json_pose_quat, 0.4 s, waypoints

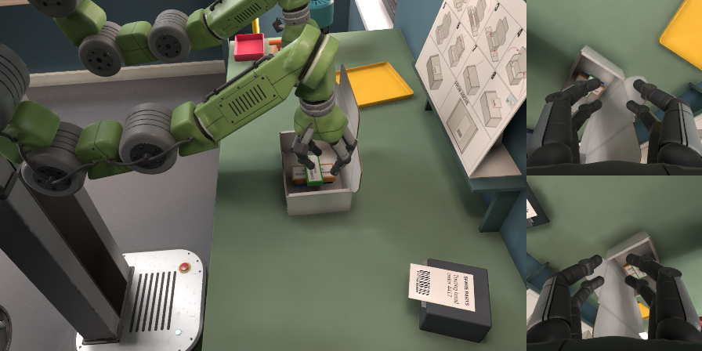R 622 -155 1044, 13 10 -99, -86 50 -7, 33, tips 18 -24 146, 18 25 146, -18 24 147, -18 -24 147. L 620 138 1043, 15 -9 -98, 81 58 7, 46, tips 18 34 146, 18 -27 147, -18 -27 147, -18 28 147. Base. Camera 518 -753 1633, -3 70 -72, 100 -4 -8
{"right": {"position": [0.622, -0.155, 1.044], "rotation": [0.083, -0.499, 0.863, 0.010], "gripper": 0.033, "thumb": [0.018, -0.024, 0.146], "index": [0.018, 0.025, 0.146], "middle": [-0.018, 0.024, 0.147], "ring": [-0.018, -0.024, 0.147]}, "left": {"position": [0.620, 0.138, 1.043], "rotation": [0.089, 0.457, 0.885, -0.007], "gripper": 0.046, "thumb": [0.018, 0.034, 0.146], "index": [0.018, -0.027, 0.147], "middle": [-0.018, -0.027, 0.147], "ring": [-0.018, 0.028, 0.147]}, "base": [0.000, 0.000, 0.000]}

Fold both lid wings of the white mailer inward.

{"right": {"position": [0.680, -0.138, 1.056], "rotation": [0.116, -0.674, 0.729, 0.018], "gripper": 0.034, "thumb": [0.018, -0.025, 0.146], "middle": [-0.018, 0.025, 0.146], "ring": [-0.018, -0.025, 0.147]}, "left": {"position": [0.676, 0.140, 1.057], "rotation": [0.114, 0.665, 0.738, -0.019], "gripper": 0.027, "thumb": [0.018, 0.025, 0.147], "index": [0.018, -0.024, 0.147], "middle": [-0.018, -0.024, 0.147], "ring": [-0.018, 0.025, 0.146]}}
